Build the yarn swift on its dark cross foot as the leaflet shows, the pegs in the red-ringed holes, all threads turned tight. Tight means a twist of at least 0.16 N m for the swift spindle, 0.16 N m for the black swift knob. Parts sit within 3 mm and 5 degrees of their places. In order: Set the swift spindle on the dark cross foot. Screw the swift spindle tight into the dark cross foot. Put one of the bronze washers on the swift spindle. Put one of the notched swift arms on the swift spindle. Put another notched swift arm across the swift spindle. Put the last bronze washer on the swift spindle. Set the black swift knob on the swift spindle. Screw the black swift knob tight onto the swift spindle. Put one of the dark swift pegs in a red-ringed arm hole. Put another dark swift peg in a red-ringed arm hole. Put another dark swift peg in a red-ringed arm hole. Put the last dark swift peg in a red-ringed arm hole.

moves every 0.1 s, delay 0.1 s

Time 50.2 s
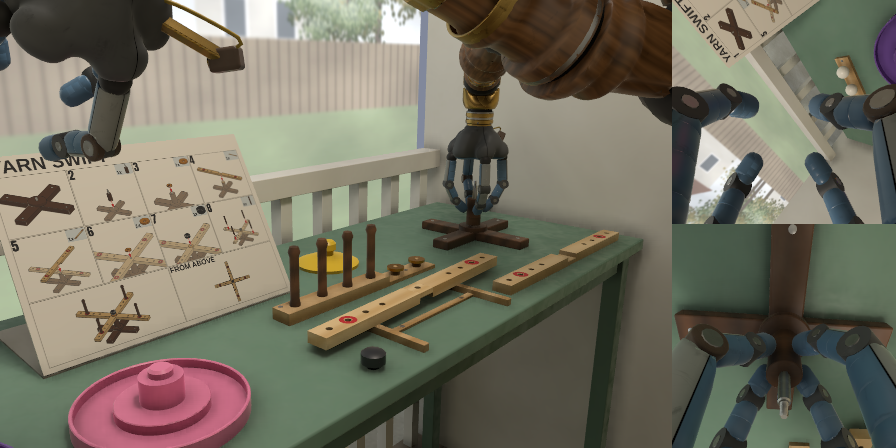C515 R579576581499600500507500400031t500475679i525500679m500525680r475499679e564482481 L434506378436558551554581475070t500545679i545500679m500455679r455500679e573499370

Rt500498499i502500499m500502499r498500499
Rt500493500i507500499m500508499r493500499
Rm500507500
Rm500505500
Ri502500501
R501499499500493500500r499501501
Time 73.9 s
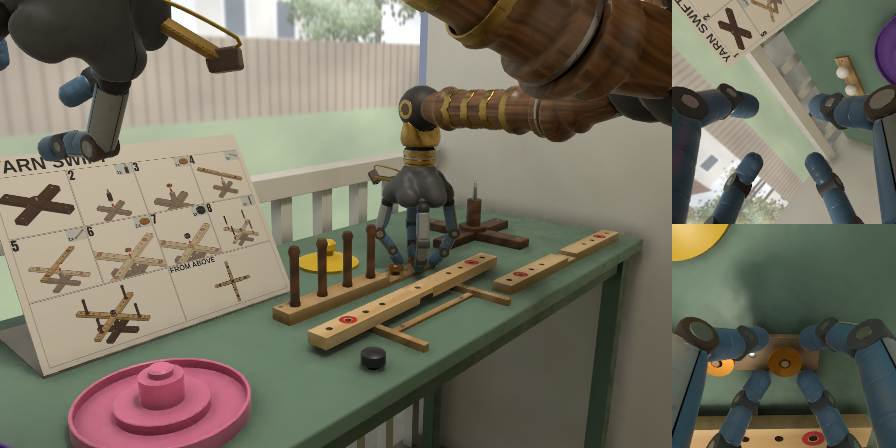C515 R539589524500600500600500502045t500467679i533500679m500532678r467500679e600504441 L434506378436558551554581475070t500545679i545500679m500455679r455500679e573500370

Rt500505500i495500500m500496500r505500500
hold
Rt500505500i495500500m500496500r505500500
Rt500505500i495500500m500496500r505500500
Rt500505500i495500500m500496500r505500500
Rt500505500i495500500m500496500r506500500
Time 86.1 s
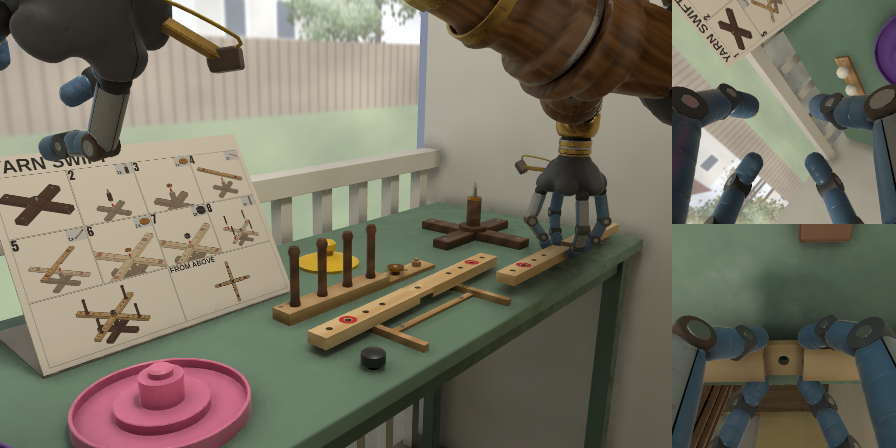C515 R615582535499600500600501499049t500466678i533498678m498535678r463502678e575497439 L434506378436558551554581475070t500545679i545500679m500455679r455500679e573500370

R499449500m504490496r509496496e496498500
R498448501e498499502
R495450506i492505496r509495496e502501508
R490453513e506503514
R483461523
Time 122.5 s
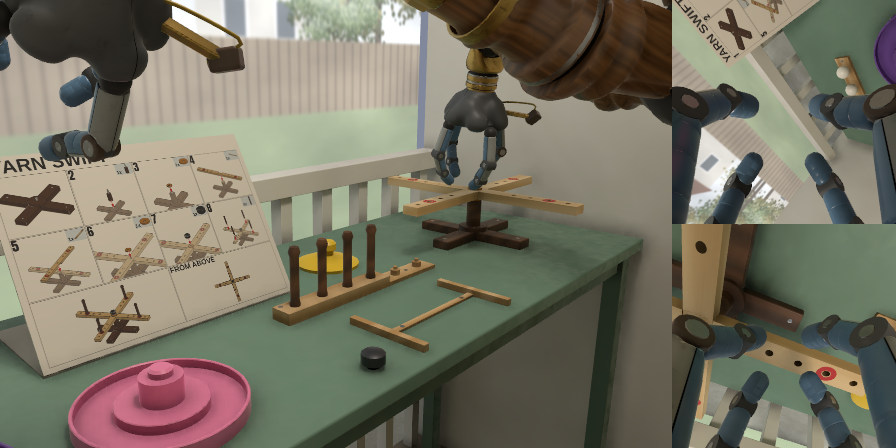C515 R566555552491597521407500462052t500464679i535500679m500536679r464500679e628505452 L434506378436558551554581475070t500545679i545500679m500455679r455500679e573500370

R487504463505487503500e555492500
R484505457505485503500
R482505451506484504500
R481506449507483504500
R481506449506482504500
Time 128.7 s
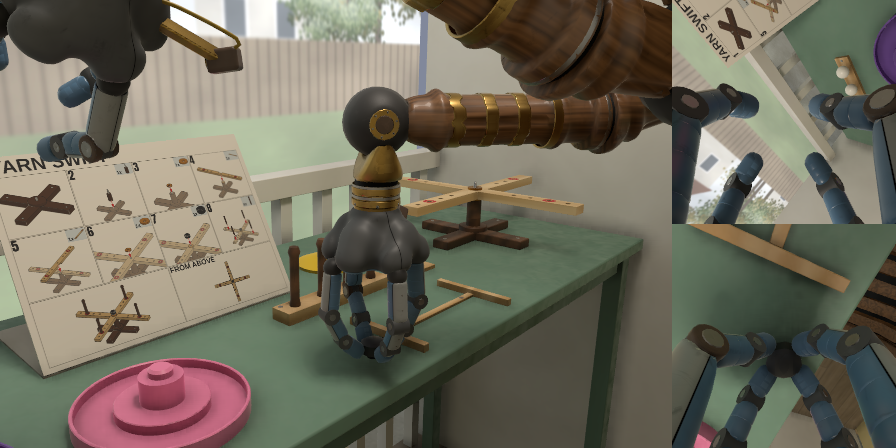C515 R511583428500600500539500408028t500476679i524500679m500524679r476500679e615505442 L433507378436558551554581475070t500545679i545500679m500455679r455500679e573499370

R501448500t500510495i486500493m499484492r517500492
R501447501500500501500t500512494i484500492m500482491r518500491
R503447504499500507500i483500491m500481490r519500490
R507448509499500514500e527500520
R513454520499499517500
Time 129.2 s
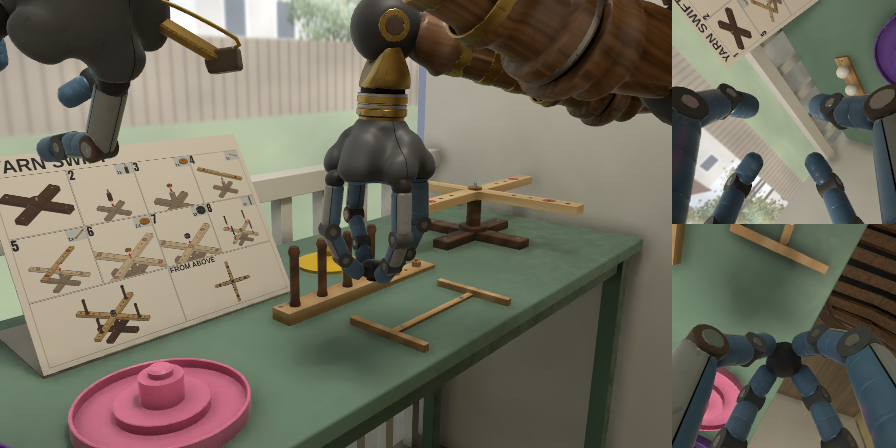C515 R512554429491600499538503408028t500476679i524500678m500523679r477500679e621505446 L433507378436558551554581475070t500545679i545500679m500455679r455500679e573499370

R517462531500499518500
R520474541502499518500
R523485546505499517500
R524494548507499516500
R524499549509500515500
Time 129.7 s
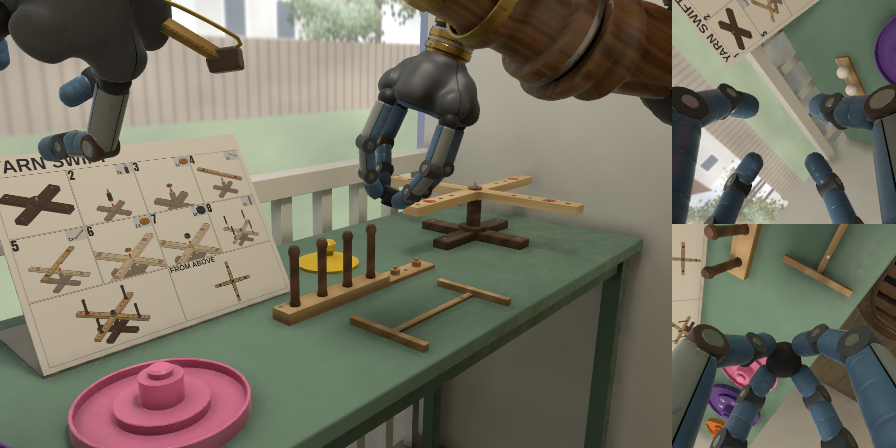C515 R521539448460592504537520409028t500476679i524500678m500523679r477500679e652498464 L434506378436558551554581475070t500545679i545500679m500455679r455500679e573500370

R524501549511501514500e559470529
R523501548513501513500
R523501548514501511500
R523501548515502510500
R523501548517503508500
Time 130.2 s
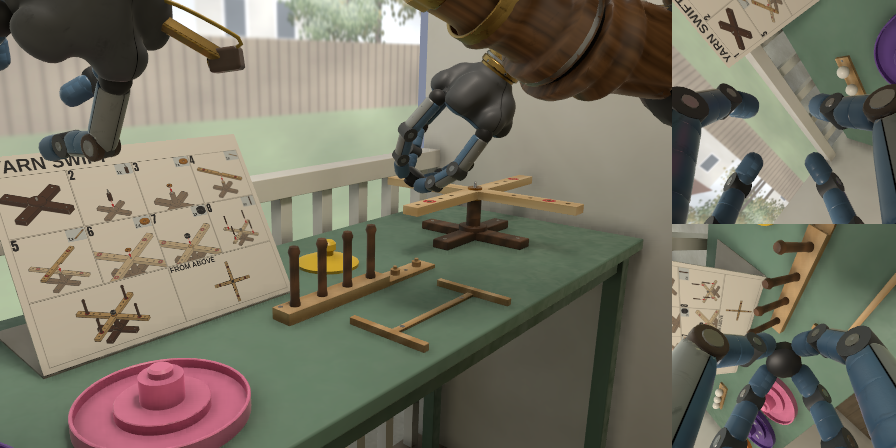C515 R532538475441577523529547417028t500476679i524500678m500523679r477500679e679483474 L434506378436558551554581475070t500545679i545500679m500455679r455500679e573500370

R523501547518504506500
R523501547517504502500
R522501547516504499500
R521500548513505495500t500510495i486500493m499484493r516500492
R521499548509505490500t500512494i484500492m499483492r518500491
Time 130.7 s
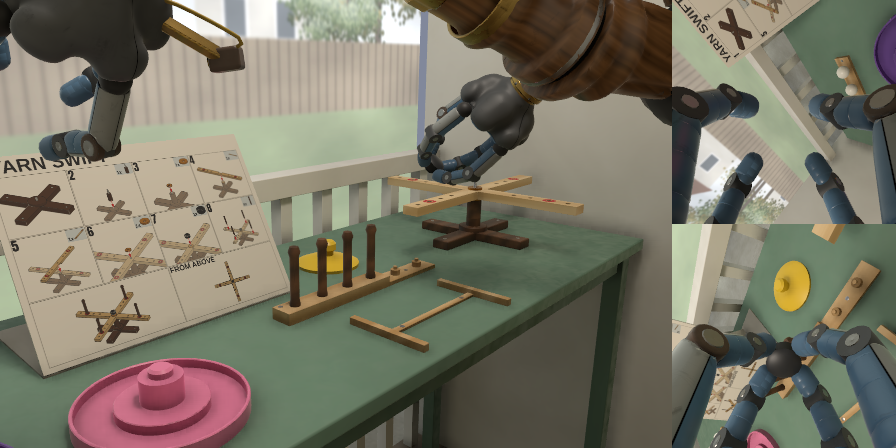C515 R545539503440564548522571433028t500476679i524500678m500523679r477500679e689476471 L434506378436558551554581475070t500545679i545500679m500455679r455500679e573500369

R520499548504504486500i483500491m499482491r519500490
R520499548500503484500
R520499549497503483500
R520498549494502483500
R520497548492501484500
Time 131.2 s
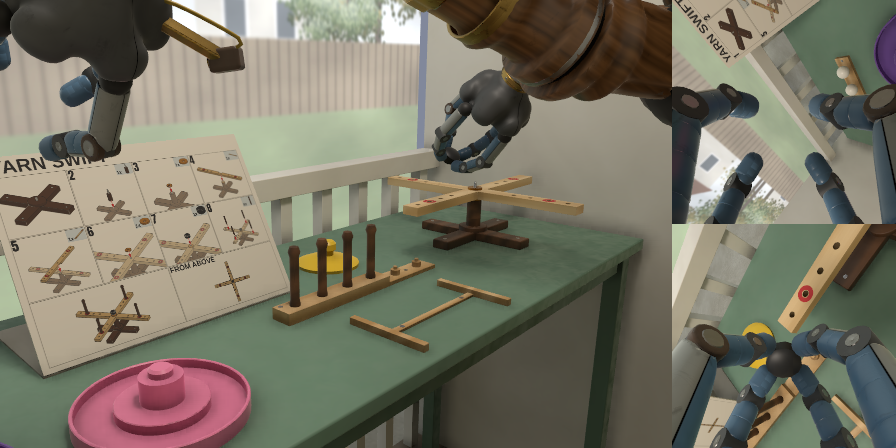C515 R557539530463577552537564432028t500476679i524500678m500523679r476500679e686471488 L434506378436558551554581475070t500545679i545500679m500455679r455500679e573500370

R520498548491501486500
R520497549491500487500e488486531
R520497549490500488500e486491524
R521497549488500489500e483496521
R521498548487499490500e481497522
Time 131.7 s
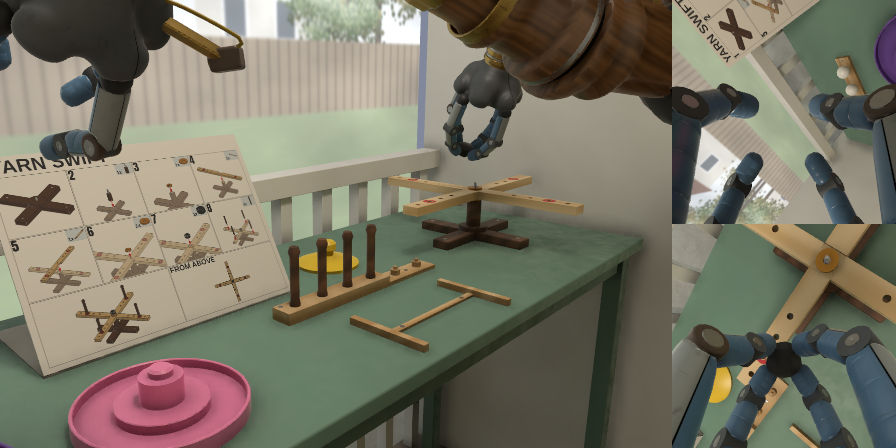C515 R569539557484592536550539423028t500476679i524500678m500523679r476500679e679465504 L434506378436558551554581475070t500545679i545500679m500455679r455500679e573499370

R520502547485498491500e479489529
R519507545484498492500e476481536
R514518536484499493500e471484534
R509527524485500494500e468493526
R504526510491500497500
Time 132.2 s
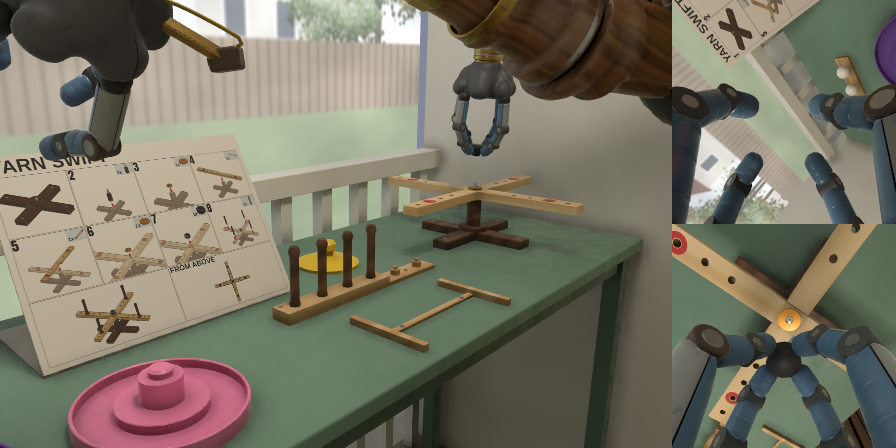C515 R579546580498600505556505418028t500476679i524500678m500523679r476500679e665458521 L434506378436558551554581475070t500545679i545500679m500455679r455500679e573500370

R502518502
R501508498501500500500
Rt500511495i486500493m499484492r516501492
Rt500509495i488500494m499487493r513501493
hold
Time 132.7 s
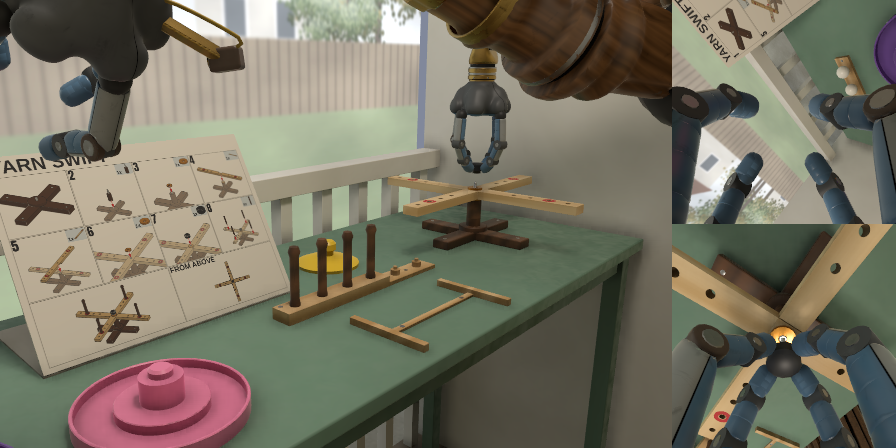C515 R580553581500600500556500417028t500476679i524500678m500524679r476500679e662460521 L434506378436558551554581475070t500545679i545500679m500455679r455500679e573500370

hold
Rt500509496
hold
R500498497
hold
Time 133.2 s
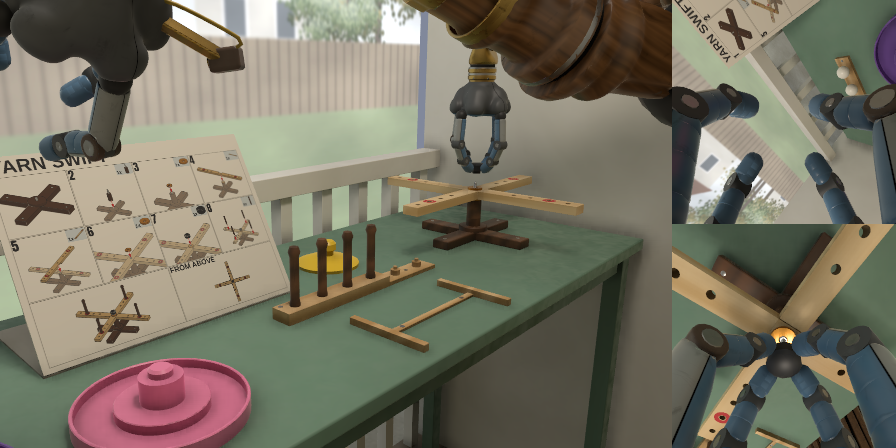C515 R580553581500600500556500417028t500476679i524500678m500524679r476500679e662460521 L434506378436558551554581475070t500545679i545500679m500455679r455500679e573500370

hold
hold
R500506499
R500514499
R500516498
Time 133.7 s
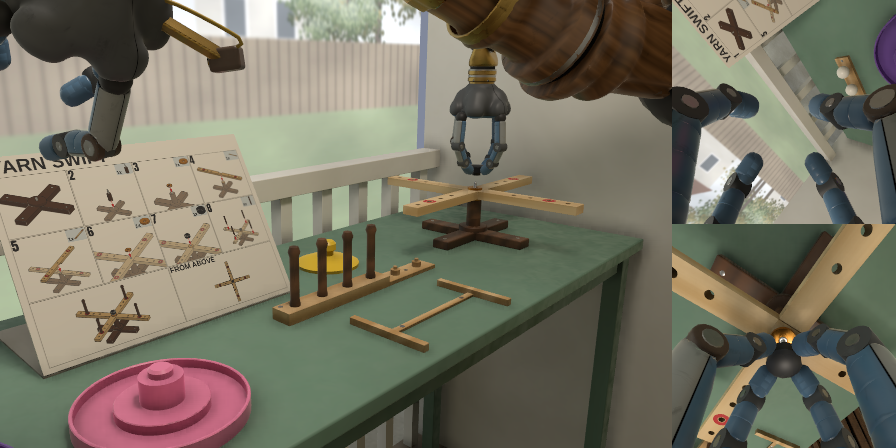C515 R580556581500600500556500417028t500476679i524500678m500524679r476500679e661461521 L434506378436558551554581475070t500545679i545500679m500455679r455500679e573500370

R500512498
R500506498
hold
Rt500510495i487500493m499485493r515500493
Rt500511494i485500492m499483492r517500491
R501500499500504500500t500512494i483500491m499482491r519500491
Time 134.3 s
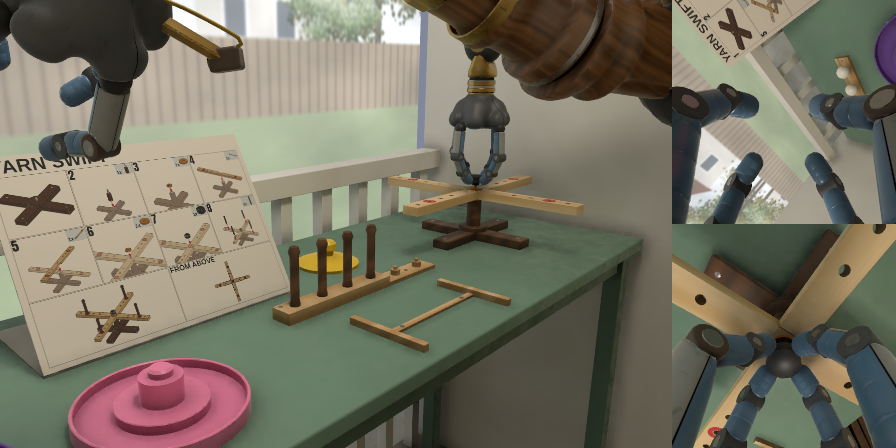C515 R580559581500600500556500417028t500476678i524500678m500524679r476500679e660462520 L434506378436558551554581475070t500545679i545500679m500455679r455500679e573500370

R500500499500522500500
R500500499500542500500e493519486
R501500499500551500500r519500490
R501500499500553500500
R501500499500553499500e487522482
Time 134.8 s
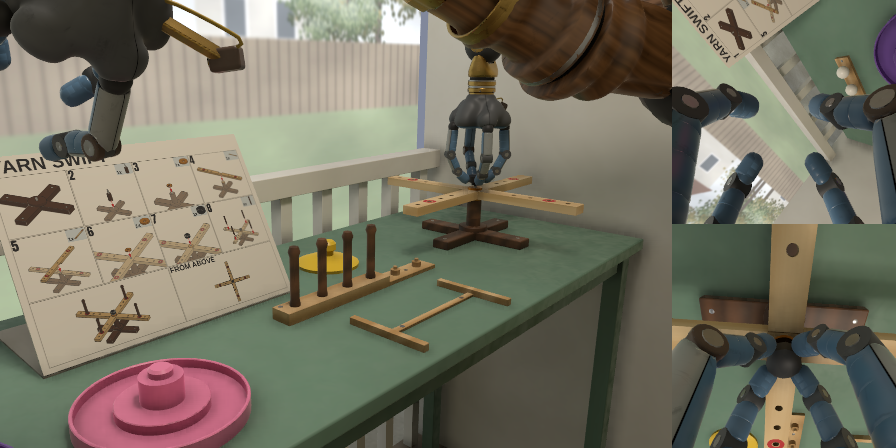C515 R579559581499600500488499401028t500476678i524500678m500524679r476500679e658470514 L434506378436558551554581475070t500545679i545500679m500455679r455500679e573500370

R501500499500553499500
R500500499500553499500
R501500498500553499500e484520483
R501500498500553499500
R501500499500554499500
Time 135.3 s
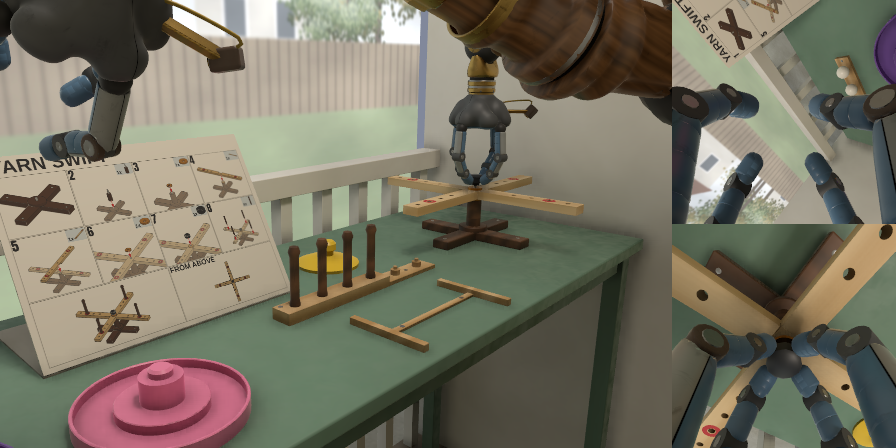C515 R579559581499600500410499457028t500476678i524500678m500524679r476500679e650481504 L434506378436558551554581475070t500545679i545500679m500455679r455500679e573500370

R501500499500554499500e481516484
R501500498500553500500
R501500498500553500500
R500500499500553499500e481511488
R500500499500553499500
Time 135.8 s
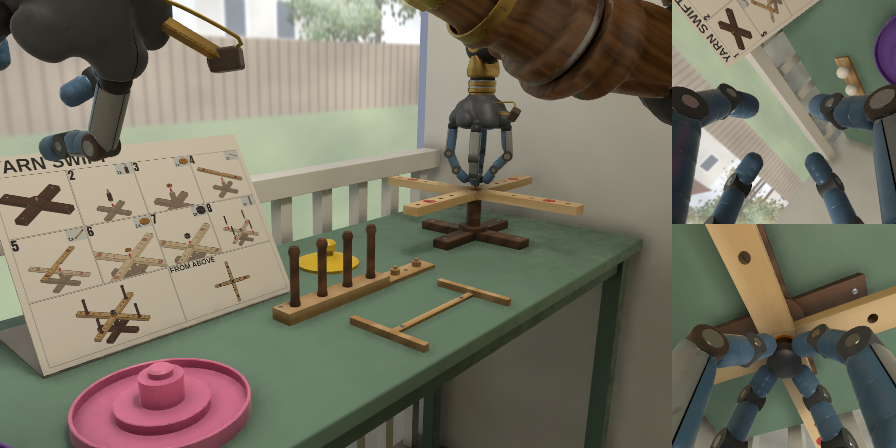C515 R579560581499600500415499553028t500476678i524500678m500524679r477500679e640489496 L434506378436558551554581475070t500545679i545500679m500455679r455500679e573499370

R501500498500553499500
R501500498500553500500e483508490
R501500499500553500500
R500500498500551500500e485506493
R500500498500549499500
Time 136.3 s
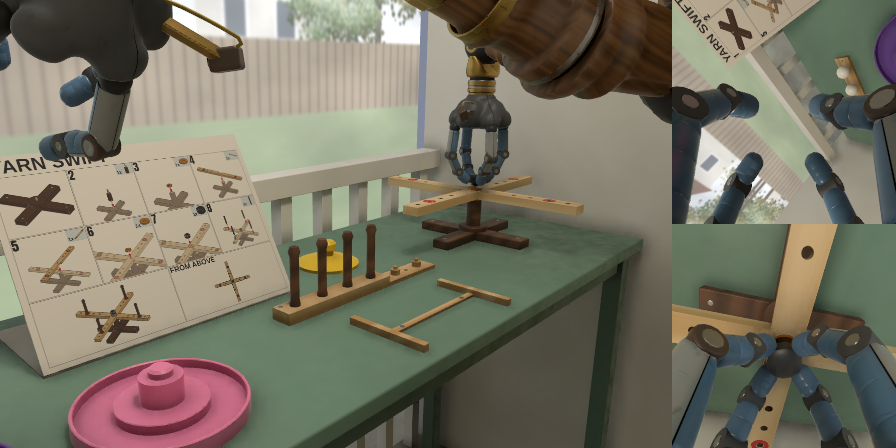C515 R580560581499600500497500600028t500476678i524500678m500524679r477500679e632493491 L434506378436558551554581475070t500545679i545500679m500455679r455500679e573499370

R500500499500548499500e495502499
R501500499500548500500e499500501
R501500499500548500500e500500500
R501500499500548500500e500500500
R501500499500548500500e501500501
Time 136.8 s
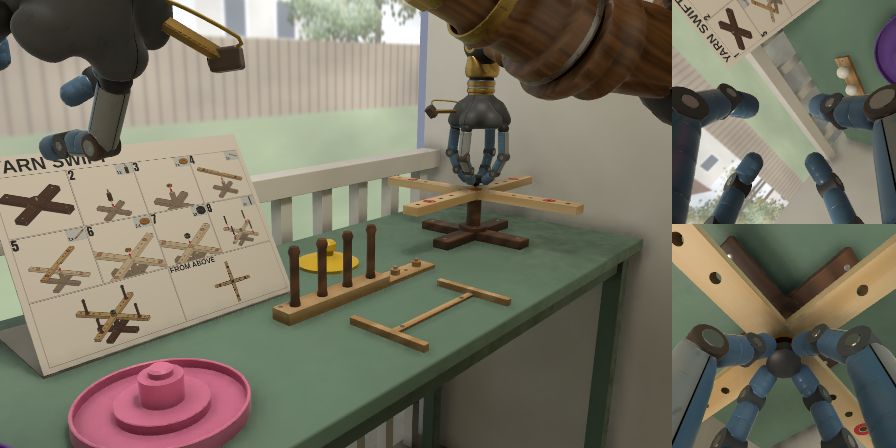C515 R580560581500600500577500564028t500476678i524500678m500524679r477500679e631494490 L434506378436558551554581475070t500545679i545500679m500455679r455500679e573500370

R501500499500549500500e501499500
R501500499500549500500e500499500
R501500499500548500500e500500500
R501500499500548500500e500500501
R501500499500548500500e500500501
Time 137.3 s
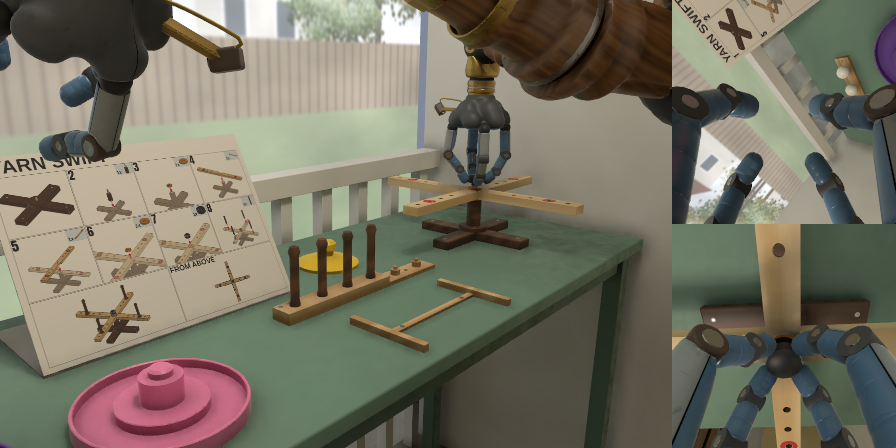C515 R579560581499600500598500478028t500476678i524500678m500524679r477500679e631494490 L434506378436558551554581475070t500545679i545500679m500455679r455500679e573500370

R501500499500547500500e500499500
R501500499500532500500
R501500499500513500500
hold
hold
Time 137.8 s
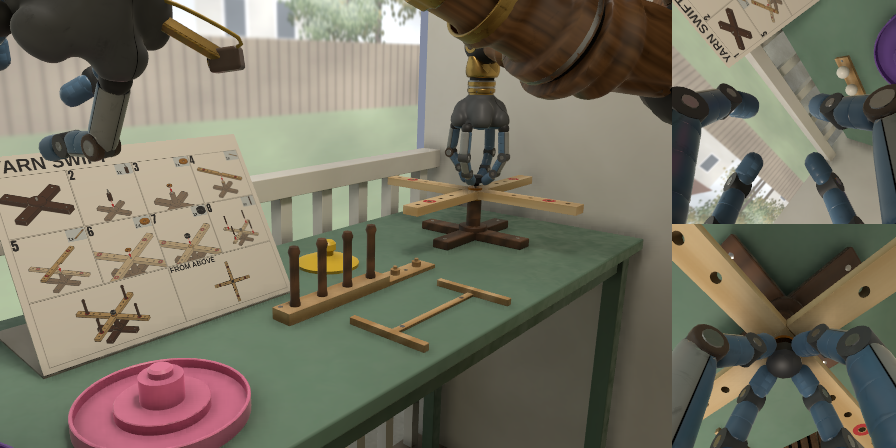C515 R579560581499600499577500437029t500475679i525500678m500524679r476500679e630494490 L434506378436558551554581475070t500545679i545500679m500455679r455500679e573499370

Rt500507497i490501495m499489495r511499495
Rt500501499i498500499m500498499r502500499
Rt500499500i501500500m500501500r499500500
Rt500499500i501500500m500501500r499500500
Rt500498500i502500500m500502500r498500500
Rt500498500i503500500m500502500
Rt500493500i507500500m500508500r492500500
Rt500495500i505500500m500507499r494500499
hold
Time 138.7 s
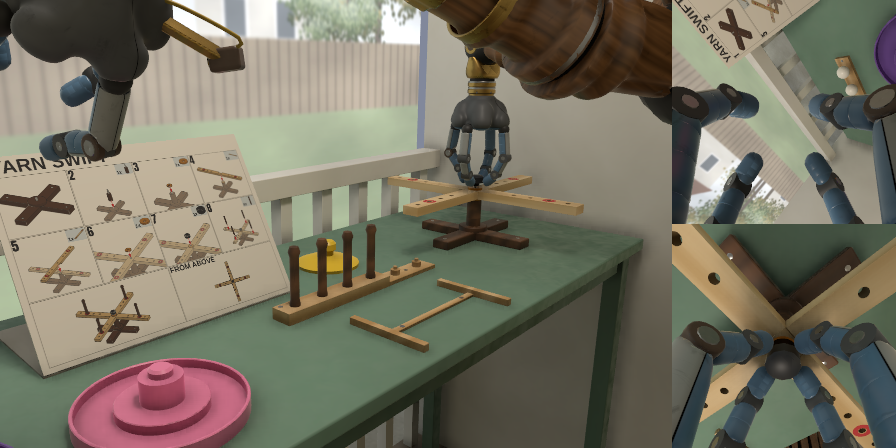C515 R580560581499600499577500436041t500470679i530500678m500530679r470500679e631494490 L434506378436558551554581475070t500545679i545500679m500455679r455500679e573499370

Rt500499500m500502500
R500499498501492500500i501500500
R500499498501472500500
R500499499500456500500m500499500
R500498500500451500500
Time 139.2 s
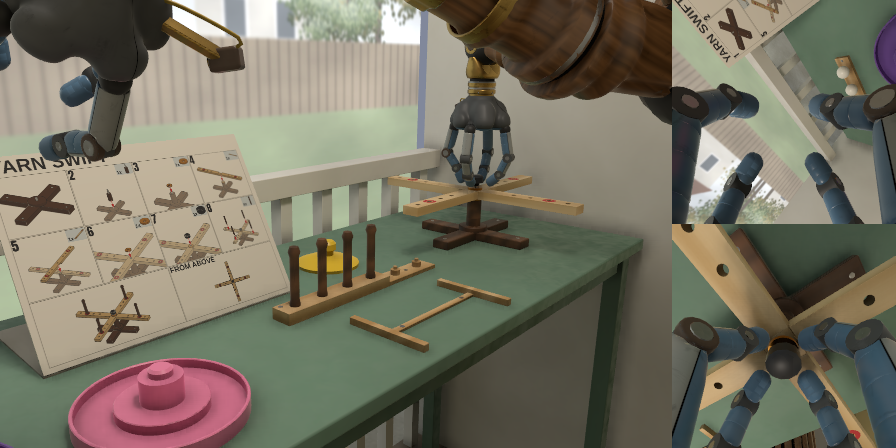C515 R580560581500600500592500461046t500468679i532500679m500533679r468500679e634492492 L434506378436558551554581475070t500545679i545500679m500455679r455500679e573499370

R500499499500450500500
R501498498500450500500e513493510
R501498498500450500500
R500498498500450501500
R500498499500450501500
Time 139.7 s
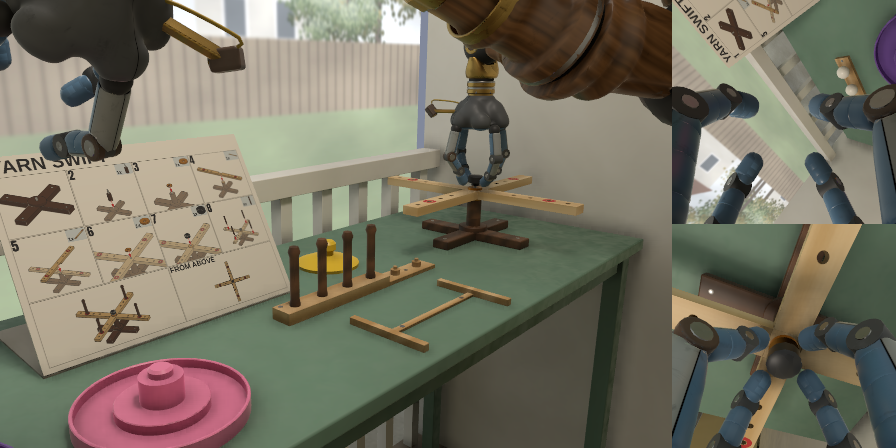C515 R580560581500600500585500553045t500468679i532500679m500532679r468500679e642488497 L434506378436558551554581475070t500545679i545500679m500455679r455500679e573500370

R500499499500450500500e514487515
R500499499500450500500
R500499499499451501500
R501498499499451500500
R501498499500450500500
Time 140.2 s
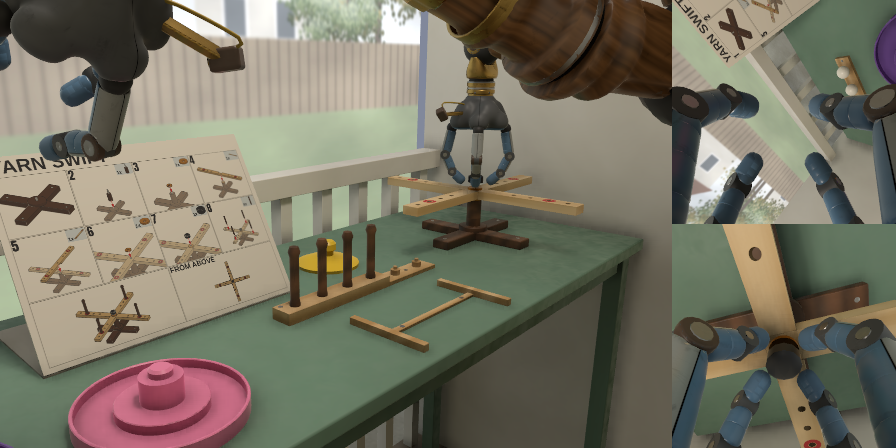C515 R579560581500600500506500600045t500468679i532500679m500532679r468500679e651480506 L434506378436558551554581475070t500545679i545500679m500455679r455500679e573500370

R500498499500450501500
R500498499499450501500e510482516
R500498499500450500500
R500498498500450500500
R501498498500450500500
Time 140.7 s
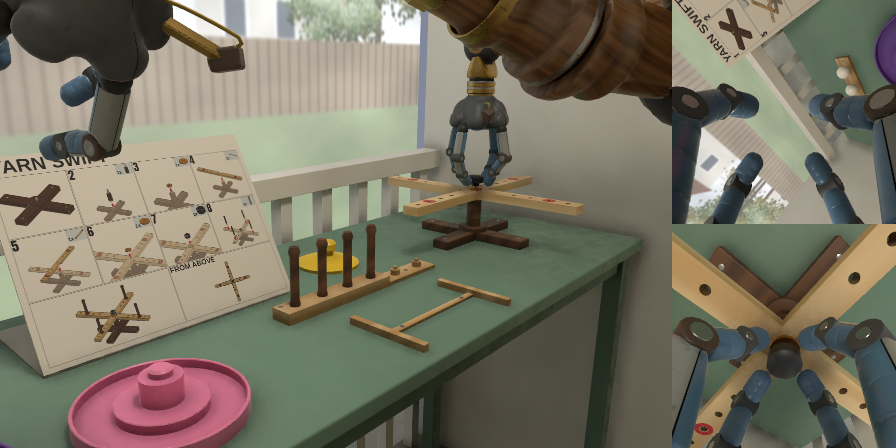C515 R579560581500600500421500562045t500468679i532500679m500532679r467500679e658469515 L434506378436558551554581475070t500545679i545500679m500455679r455500679e573500370

R501498499500450501500
R500498499500450501500
R500498499500450500500
R500499499500450500500
R500498499500450500500
